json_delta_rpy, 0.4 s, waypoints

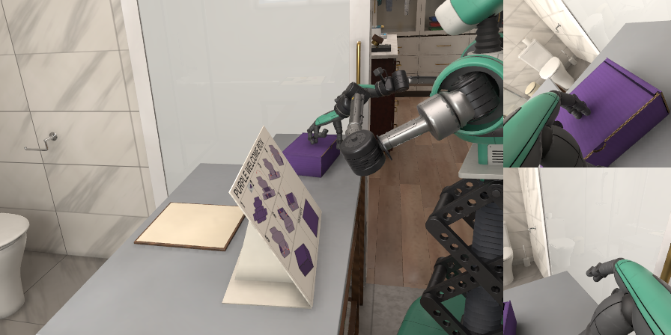R 536 -231 146, 55 39 -74, 78 -56 29, 96, tips 15 -13 123, 24 106 124, 6 106 125, -10 40 66, -21 39 60. L 518 11 85, 7 0 -100, -100 6 -7, 77, tips 15 -2 125, 23 -92 125, 6 -96 125, -10 -40 66, -22 -39 60. Base. Camera -102 1460 645, 50 -78 -38, -85 -52 -8

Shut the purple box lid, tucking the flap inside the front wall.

{"right": {"position": {"x": 0.4, "y": -0.1, "z": -0.2}, "thumb": {"thumb_x": 0.1, "thumb_y": 0.6, "thumb_z": 0.9}, "index": {"index_x": -0.1, "index_y": 0.0, "index_z": 0.3}, "middle": {"middle_x": -0.1, "middle_y": 0.2, "middle_z": 0.0}, "ring": {"ring_x": 0.0, "ring_y": 0.2, "ring_z": -0.9}, "little": {"little_x": 0.2, "little_y": -0.1, "little_z": 0.1}}, "left": {"position": {"x": 0.0, "y": 4.3, "z": 6.7}, "rotation": {"roll": 0.0, "pitch": 0.1, "yaw": -0.2}, "grip": 0.78, "thumb": {"thumb_x": 0.1, "thumb_y": 0.5, "thumb_z": 0.0}, "index": {"index_x": 0.1, "index_y": 0.8, "index_z": 0.0}, "middle": {"middle_x": 0.3, "middle_y": 3.3, "middle_z": 0.9}, "ring": {"ring_x": 0.0, "ring_y": 0.1, "ring_z": 0.0}, "little": {"little_x": 0.1, "little_y": 0.5, "little_z": 0.3}}, "base": {"forward": 0.1, "left": 0.0, "turn_left": 0.0}}
